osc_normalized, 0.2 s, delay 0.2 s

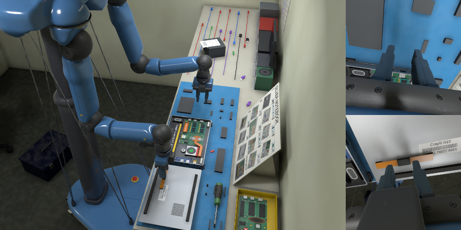R 384 -267 75, 0 0 -100, 0 -100 0, 34. L 477 216 90, 0 0 -100, 100 0 0, 32. Base. Camera 624 -1194 1259, -15 73 -67, 98 20 -1

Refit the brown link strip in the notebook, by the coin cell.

[0.001, 0.000, -0.022, 0.000, 0.000, 0.000, 0.29, 0.000, 0.000, 0.000, 0.000, 0.000, 0.000, 0.31, 0.000, 0.000, 0.000]
